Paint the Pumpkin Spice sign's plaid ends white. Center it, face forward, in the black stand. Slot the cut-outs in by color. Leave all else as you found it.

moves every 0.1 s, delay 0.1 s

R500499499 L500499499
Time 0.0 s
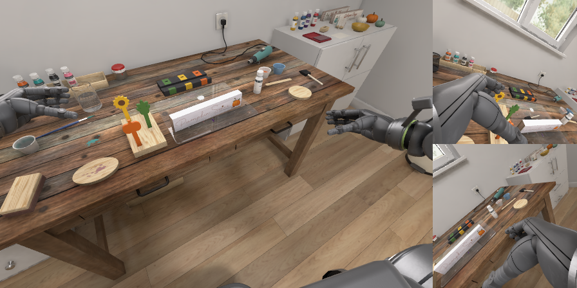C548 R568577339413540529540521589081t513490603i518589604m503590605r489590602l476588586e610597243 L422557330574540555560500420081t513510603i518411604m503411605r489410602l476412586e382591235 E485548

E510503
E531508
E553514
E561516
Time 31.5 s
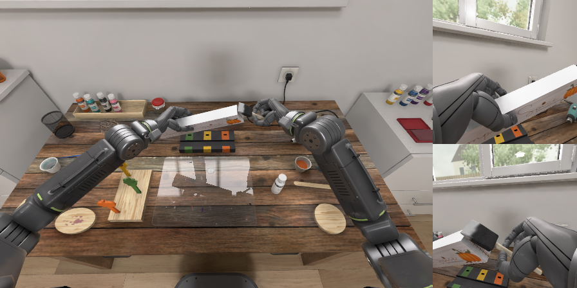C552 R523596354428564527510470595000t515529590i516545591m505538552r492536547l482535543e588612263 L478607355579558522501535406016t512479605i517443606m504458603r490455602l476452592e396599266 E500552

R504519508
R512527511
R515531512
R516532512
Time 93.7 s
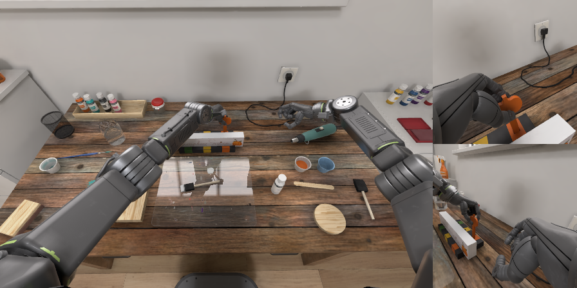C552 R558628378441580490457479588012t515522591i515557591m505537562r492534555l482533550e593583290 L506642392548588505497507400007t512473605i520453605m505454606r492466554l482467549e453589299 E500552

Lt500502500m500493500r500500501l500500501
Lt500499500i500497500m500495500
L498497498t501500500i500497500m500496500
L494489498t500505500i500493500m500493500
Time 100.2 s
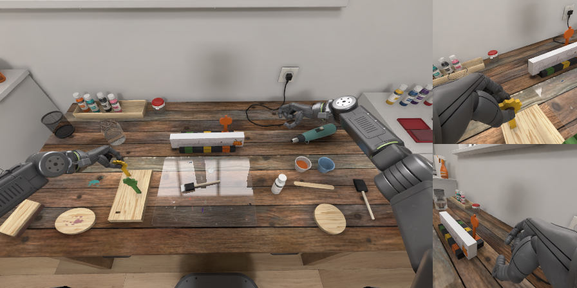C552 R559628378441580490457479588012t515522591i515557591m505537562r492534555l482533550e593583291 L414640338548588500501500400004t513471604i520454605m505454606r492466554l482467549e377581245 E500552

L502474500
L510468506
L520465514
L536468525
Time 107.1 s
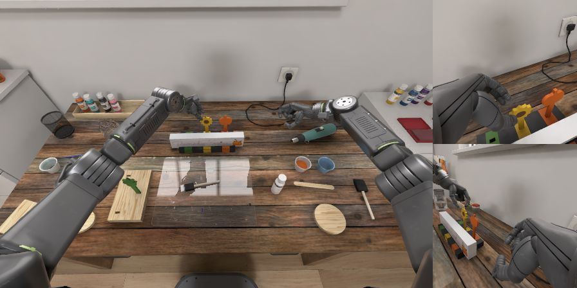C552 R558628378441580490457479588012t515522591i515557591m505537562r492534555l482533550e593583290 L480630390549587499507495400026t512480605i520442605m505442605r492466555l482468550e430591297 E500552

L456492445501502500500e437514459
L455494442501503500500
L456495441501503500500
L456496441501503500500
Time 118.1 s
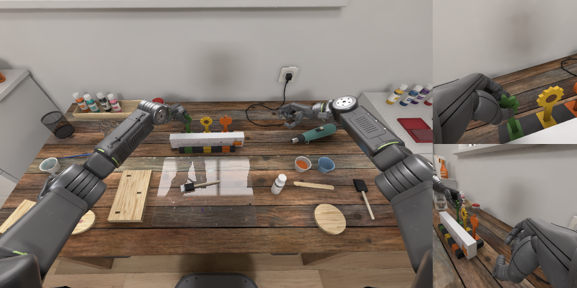C552 R559628378441580490457479588012t515522591i515557591m505537562r492534555l482533550e593583290 L467639389546588510515504401004t512468604i520453605m505451606r492466554l482468549e422595291 E500552

Lt500501500i500498500m500498500
Lt500502500i500497500m500497500
Lt500503500i500497500m500497500
Lt500504500i500497500m500497500
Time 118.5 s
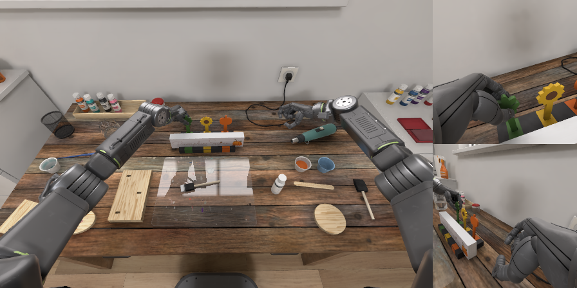C552 R558628378441580490457479588012t515522591i515557591m505537562r492534555l482533550e593583290 L467640390546588510515504401007t512470605i520451605m505450606r492466554l482468549e423596291 E500552

Lr500500501l500500501
hold
hold
L498498498t500502500i499498500m500499500
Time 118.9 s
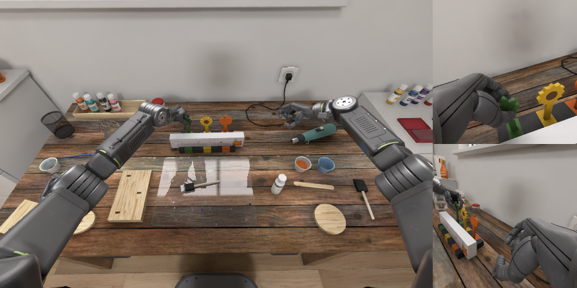C552 R559628378441580490457479588012t515522591i515557591m505537562r492534555l482533550e593583290 L467640390546588510515504401013t512473605i520448605m505447606r492466555l482468550e423596291 E500552

L494491498t500507500i499493500m500494500
L489481498i500494500
L481468498
L473459497t500501500i500499500m500499500
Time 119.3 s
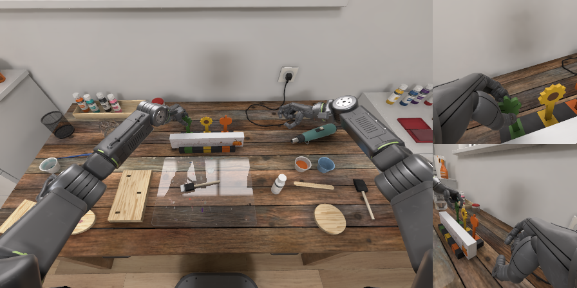C552 R558628378441580490457479588012t515522591i515557591m505537562r492534555l482533550e593583290 L465638389546588510515504401024t512479605i520443605m505442606r492466555l482468550e421595291 E500552

L466453489t500503500i500497500m500497500
L464452479501501500500t500501500i500498500m500499500
L465455468t500506500i500494500m500495500
L468459459503502501500t501502500i500499500m500499500
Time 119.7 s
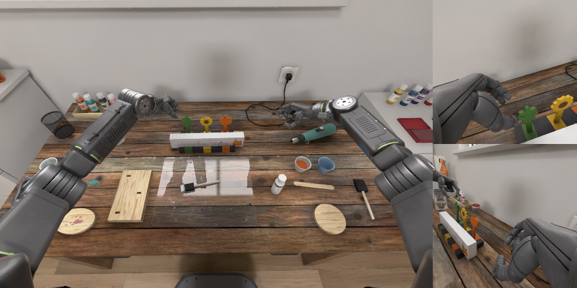C552 R558628378441580490457479588012t515522591i515557591m505537562r492534555l482533550e593583290 L456625387546588511515505401029t512481605i520440605m505439606r492466555l482468550e412592288 E500552

L473466449504503501500t501507500i500494500m500494500e451491463
L478472442506504502500t500501500i500499500m500499500
L481476436507505502500t500506500i500494500m500494500
L483478434507506502500t500501500i500499500m500499500
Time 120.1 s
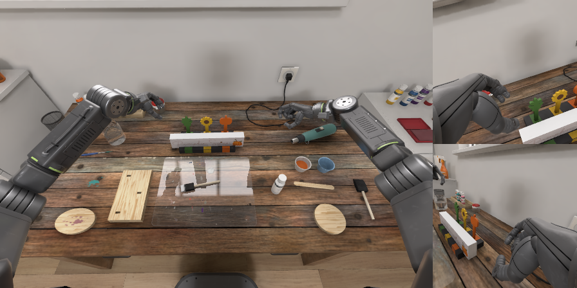C552 R559628378441580490457479588012t515522591i515557591m505537562r492534555l482533550e593583290 L447613373545588514513509401039t513486605i520435606m505435606r492466555l482468550e396590277 E500552

L484479433507506502500t500507500i500494500m500494500
L484480433507506503500t500502500i500499500m500499500
L484480433507506503500t500506500i500494500m500494500
L486481436507506503500t500510500i500490500m500490500
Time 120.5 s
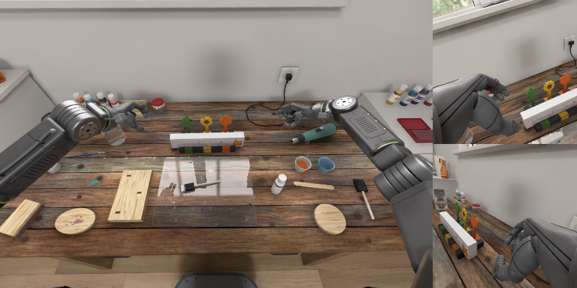C552 R559628378441580490457479588012t515522591i515557591m505537562r492534555l482533550e593583291 L441606352543588520507518402048t513491605i520431606m505431606r492466555l482468550e381583259 E500552

L491486453t500511500i500489500m500489500
L497493472
Lm500497499
hold
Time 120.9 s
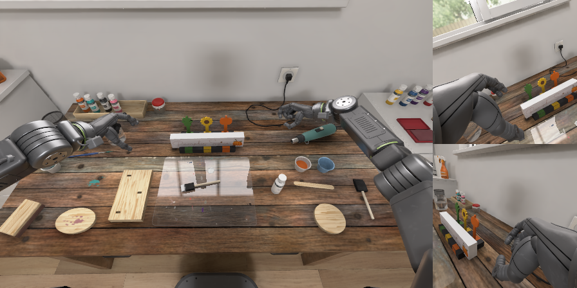C552 R559628378441580490457479588012t515522591i515557591m505537562r492534555l482533550e593583291 L438601337541588523502525403069t512502605i520420606m505420606r492466555l482468550e372568245 E500552

hold
L500499498
hold
hold
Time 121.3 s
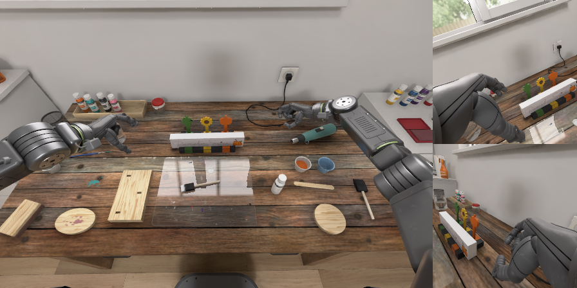C552 R559628378441580490457479588012t515522591i515557591m505537562r492534555l482533550e593583291 L438601336542588523501524403071t512503605i520419606m505419605r492466555l482468550e372567244 E500552

hold
hold
hold
hold
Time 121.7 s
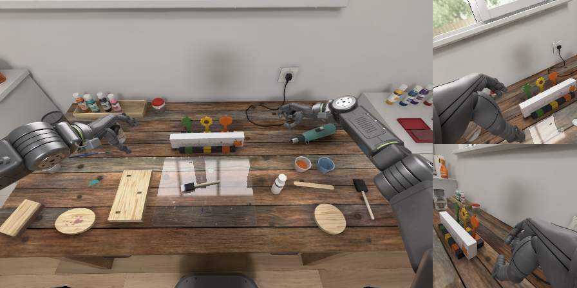C552 R559628378441580490457479588012t515522591i515557591m505537562r492534555l482533550e593583291 L438601336542588523501524403071t512503605i520419606m505419605r492466555l482468550e372567244 E500552

hold
hold
hold
hold
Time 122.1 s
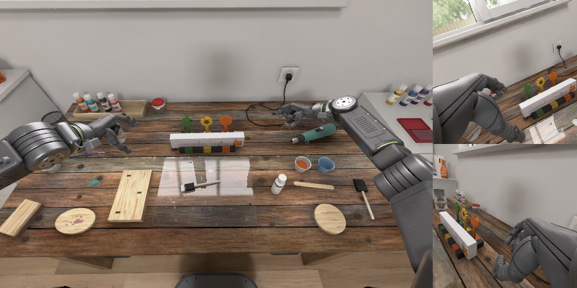C552 R559628378441580490457479588012t515522591i515557591m505537562r492534555l482533550e593583291 L438601336542588523501524403071t512503605i520419606m505419605r492466555l482468550e372567244 E500552

done
